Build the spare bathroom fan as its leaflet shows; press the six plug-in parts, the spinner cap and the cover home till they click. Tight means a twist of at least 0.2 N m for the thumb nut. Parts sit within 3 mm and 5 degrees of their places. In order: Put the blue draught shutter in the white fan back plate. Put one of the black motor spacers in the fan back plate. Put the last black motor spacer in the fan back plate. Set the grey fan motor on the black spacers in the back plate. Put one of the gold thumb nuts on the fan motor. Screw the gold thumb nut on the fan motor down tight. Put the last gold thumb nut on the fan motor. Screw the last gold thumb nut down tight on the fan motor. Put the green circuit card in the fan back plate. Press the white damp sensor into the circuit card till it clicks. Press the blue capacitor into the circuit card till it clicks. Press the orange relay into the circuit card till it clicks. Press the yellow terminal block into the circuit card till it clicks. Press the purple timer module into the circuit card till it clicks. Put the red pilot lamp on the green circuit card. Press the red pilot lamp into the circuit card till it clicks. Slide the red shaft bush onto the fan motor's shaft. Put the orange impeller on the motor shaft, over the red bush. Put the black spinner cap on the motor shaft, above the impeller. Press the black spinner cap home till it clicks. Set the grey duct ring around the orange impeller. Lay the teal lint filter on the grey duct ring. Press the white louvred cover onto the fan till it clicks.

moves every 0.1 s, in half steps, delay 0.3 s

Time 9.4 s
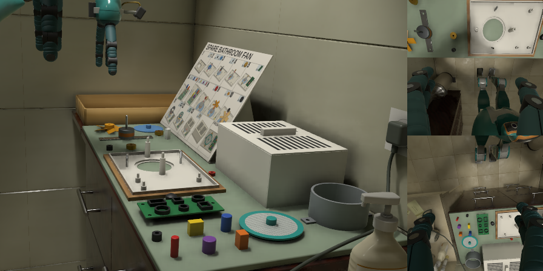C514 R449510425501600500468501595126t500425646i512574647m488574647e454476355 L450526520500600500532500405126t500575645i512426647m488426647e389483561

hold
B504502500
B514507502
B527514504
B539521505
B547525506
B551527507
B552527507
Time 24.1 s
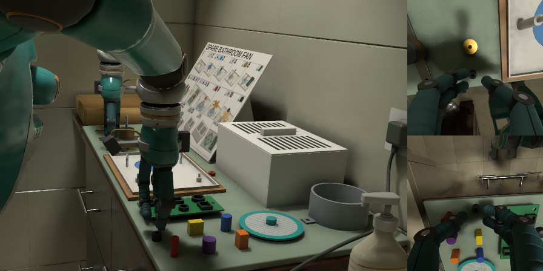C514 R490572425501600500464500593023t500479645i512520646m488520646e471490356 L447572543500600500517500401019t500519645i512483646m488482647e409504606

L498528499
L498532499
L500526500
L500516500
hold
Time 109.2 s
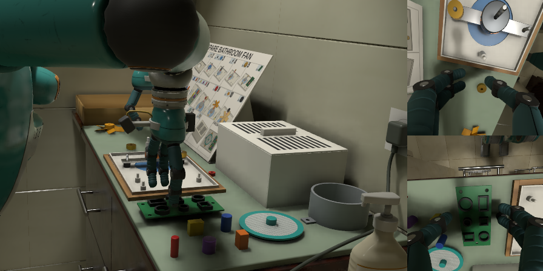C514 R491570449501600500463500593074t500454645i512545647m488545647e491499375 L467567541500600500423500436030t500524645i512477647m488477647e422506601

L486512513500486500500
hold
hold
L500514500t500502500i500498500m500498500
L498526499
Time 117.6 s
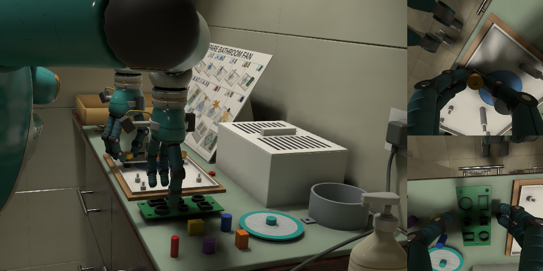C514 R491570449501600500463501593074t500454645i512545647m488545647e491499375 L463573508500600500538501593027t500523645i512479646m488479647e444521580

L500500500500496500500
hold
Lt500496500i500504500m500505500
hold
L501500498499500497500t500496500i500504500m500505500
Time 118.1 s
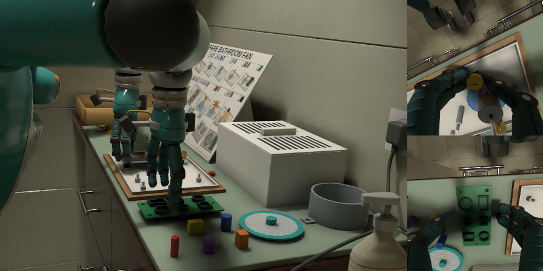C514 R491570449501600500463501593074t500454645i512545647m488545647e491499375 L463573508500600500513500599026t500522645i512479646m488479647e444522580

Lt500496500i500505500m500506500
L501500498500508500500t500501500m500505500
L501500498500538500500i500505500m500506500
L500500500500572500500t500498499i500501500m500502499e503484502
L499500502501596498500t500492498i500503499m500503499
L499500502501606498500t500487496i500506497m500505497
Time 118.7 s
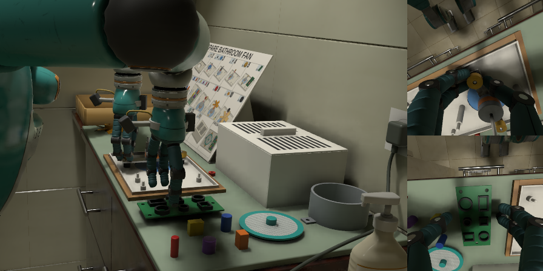C514 R491570449501600500464501593074t500454645i512545647m488545647e491499375 L464573507501600499525501597018t500521646i512485647m488486647e444521580

L500500500502608501500t500488496i500507497m500507497
L500500500502608501500t500488495i500508496m500509496
L498500499500608500500t500488495i500508497
L498500499500610500500
L500498500500610500500
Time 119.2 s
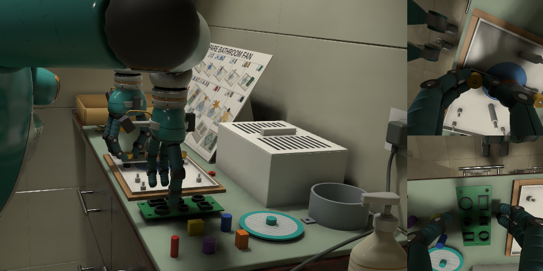C514 R491570449501600500463500593074t500454645i512545647m488545647e491500375 L464573507501600500593500537014t500518645i512486646m488487646e445518580

L500498500500610500500e502482501
L500498500501608498500
L500498500501608498500
L499498502500610500500
L500498500502604501500
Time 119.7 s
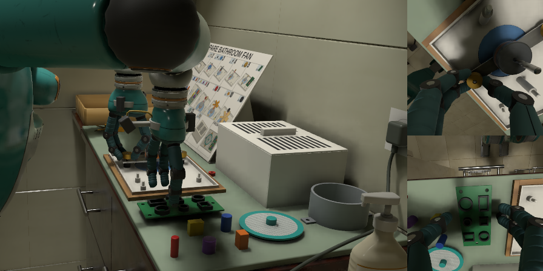C514 R491570449501600500463501593074t500454645i512545647m488545647e491500375 L464573507501600499581499442014t500517645i512486646m488487646e445515580

L500498500502580501500
L500498500500552500500
L500498500498538499500
L500498500500536500500
L500498500500536500500
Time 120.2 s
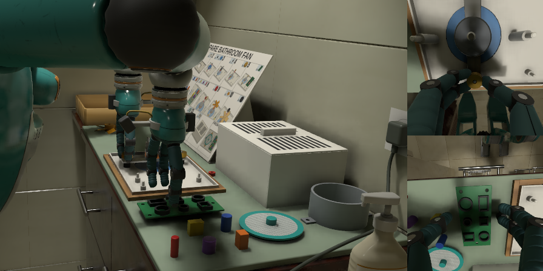C514 R491570449501600500463501593074t500454645i512545647m488545647e491500375 L464574507500600500519500402014t500517645i512486646m488487646e445513580

L500498500500540500500
L502498501501560498500e500488500
L502498501501574498500
L500498500500552500500
hold
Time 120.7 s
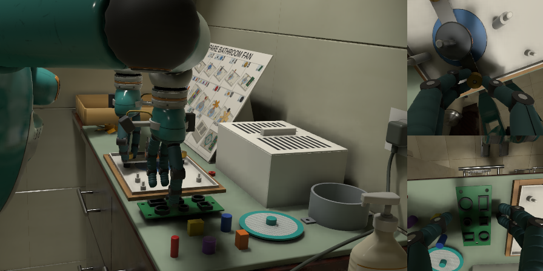C514 R491570449501600500463501593074t500454645i512545647m488545647e491499375 L464574507501600500475500403014t500517645i512486646m488487646e445512580

hold
L502498501500500500500
hold
hold
Lt500491497i500507498m500507498
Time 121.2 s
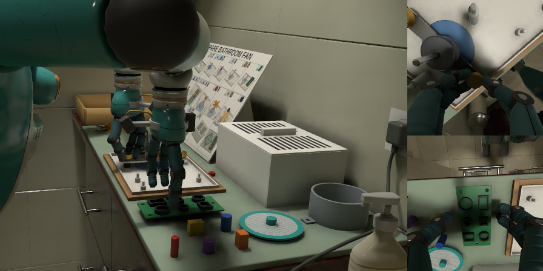C514 R491570449501600500463501593074t500454645i512545647m488545647e491499375 L464574507501600500453500412014t500518645i512486646m488487646e445511580

L500498500500494500500t500497499i500502499m500502499
L500498500500462500500t500501500i500499500m500499500
L500500500500426500500t500502500i500498500m500498500
L500500500500404500500t500503500i500496500m500497500
L500500500500396500500
L500500500500392500500e500504500
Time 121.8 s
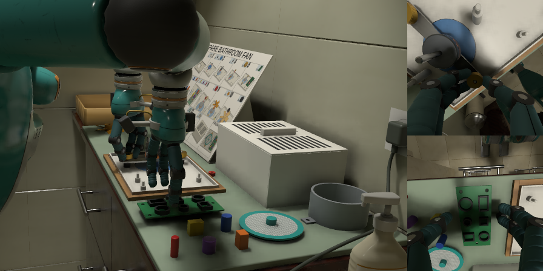C514 R491570449501600500463501593074t500454645i512545647m488545647e491499375 L464573507501600500471500404017t500519645i512485646m488485647e445512580

L500500500500392500500
L500500500500392500500t500499500i500498500m500497500
L500500500498392499500
L500500500498390499500t500500501i500498500m500497500
L500500500500390500500t500501500
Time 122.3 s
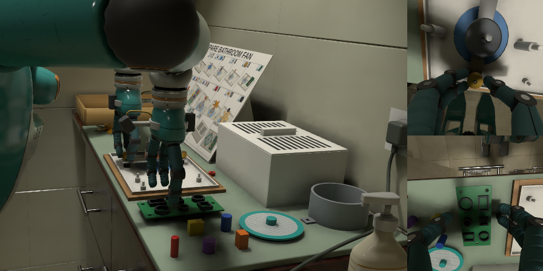C514 R491570449501600500463501593074t500454645i512545647m488545647e491499375 L464573507501600500562500422022t500522645i512482646m488483647e445514580

L498500499500392500500e501506498
L500500500500390500500
L500500500500392500500
L500500500499392502500
L500500500498392499500
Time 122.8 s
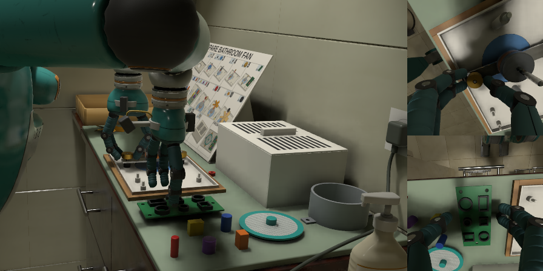C514 R491570449501600500463500593074t500454645i512545647m488545647e491500375 L464573507501600500599499510025t500522645i512480646m488480647e445517580

L500500500500390500500
L500502500500398500500e498508499
L500500500500410500500
L500500500500444500500
hold
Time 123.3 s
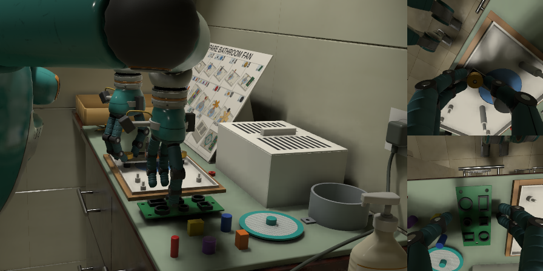C514 R491570449501600500463501593074t500454645i512545647m488545647e491499375 L464573507501600500538500593025t500522645i512480646m488480647e444520580

hold
L500500500500500500500
hold
Lt500496500i500504500m500505500
Lt500495500
Li500504500m500505500
Lt500501500i500505500m500506500
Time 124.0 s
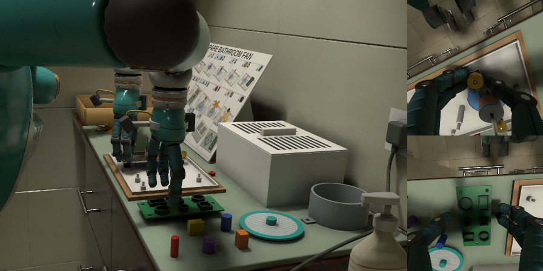C514 R491570449501600500463501593074t500454645i512545647m488545647e491499375 L464573507501600500513500599024t500521645i512480646m488480647e444521580

L500500500500506500500m500505500
L500500500500538500500i500502500m500501500
L500500500500574500500t500493498i500502499m500503498
L499500502500596500500t500488496i500506497m500507496
L499500502500604500500t500485495i500509496m500510496
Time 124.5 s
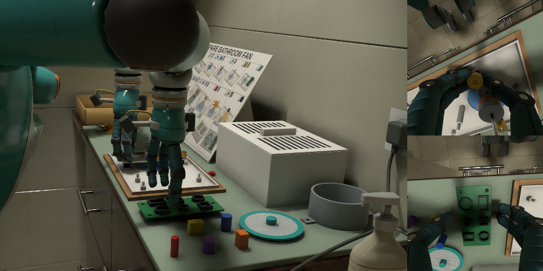C514 R491570449501600500463500593074t500454645i512545647m488545647e491499375 L464573507501600500518500598018t500521646i512485647m488486647e444521580

L500498500500606500500
L498498499500610500500
L498498499500608500500e504482500
L498498499500608500500
L500498500501608498500
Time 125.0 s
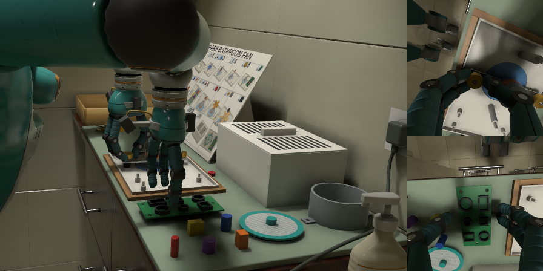C514 R491570449501600500463500593074t500454645i512545647m488545647e491499375 L464574507501600499589500546014t500518645i512486646m488487646e444518580

L500498500501610498500
L500498500500610500500
L500498500502610501500
L500498500503610499500
L500498500500610500500e500484500
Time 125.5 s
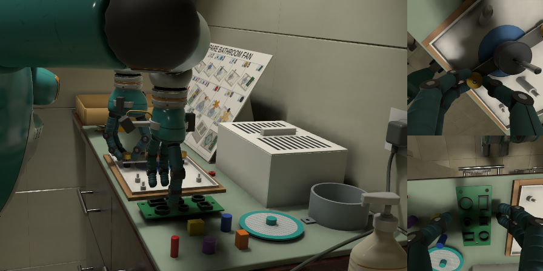C514 R491570449501600500463501593074t500454645i512545647m488545647e491500375 L464574507501600499581499442014t500518645i512486646m488487646e445515580

L500498500500608500500
L500498500500608500500
L500498500500602500500
L502498501500590500500
L502498501500556500500
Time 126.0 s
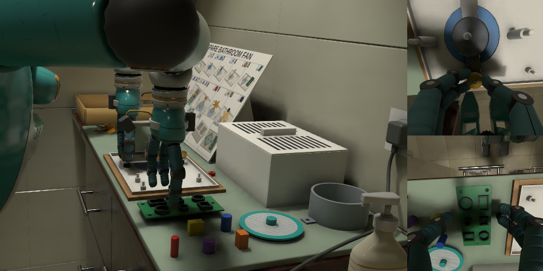C514 R491570449501600500464501593074t500454645i512545647m488545647e491499375 L464574507501600500504500400014t500517645i512486646m488487646e445512580

hold
hold
hold
Lt500494498i500504499m500505498
L500498500501494498500t500499500i500500501m500501500
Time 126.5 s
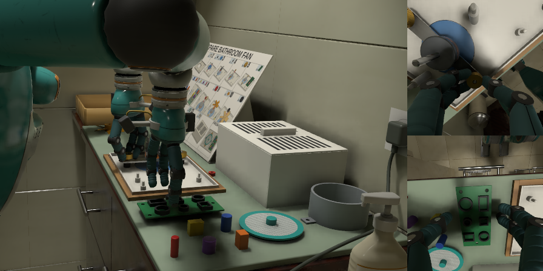C514 R491570449501600500463501593074t500454645i512545647m488545647e491499375 L464574507500600500453500412014t500517645i512486646m488487646e445511580

L500498500500462500500t500501500i500498500m500498500
L500498500500428500500t500502500i500497500m500497500
L500500500500406500500t500503499i500496499m500497499e500504500
L500500500498396499500
L500500500498390499500
L500500500500390500500t500499500m500499500
